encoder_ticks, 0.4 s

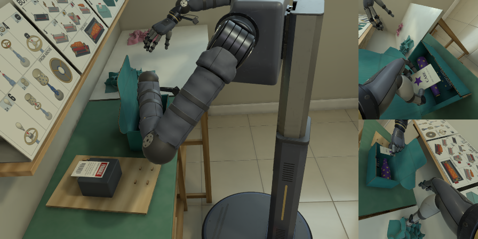R joints 38 73 -47 108 -69 40 116, 515 -265 254, 36 18 -91, 29 91 29, 96, tips 15 -12 123, 21 106 124, 4 106 125, -13 107 122, -28 104 102. L joints 33 41 -58 121 40 -60 -13, 438 72 139, 28 9 -96, -29 96 0, 34, tips 15 -14 111, 15 -80 112, 6 -45 62, -10 -43 56, -22 -41 51. Torso joints 825. Base. Camera -121 1063 881, 32 -75 -58, -94 -33 -9
2480,2878,1518,3272,1262,2498,3369,96,15,-12,123,21,106,124,4,106,125,-13,107,122,-28,104,102,2420,2516,1383,3423,2505,1361,1901,34,15,-14,111,15,-80,112,6,-45,62,-10,-43,56,-22,-41,51,825,0,0,2048

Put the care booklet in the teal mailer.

2480,2878,1518,3272,1261,2498,3369,96,15,-12,123,21,106,124,4,106,125,-13,107,122,-28,104,102,2385,2507,1366,3373,2474,1420,1879,18,16,-27,108,16,-68,109,6,-45,62,-11,-43,57,-22,-41,51,825,0,0,2048
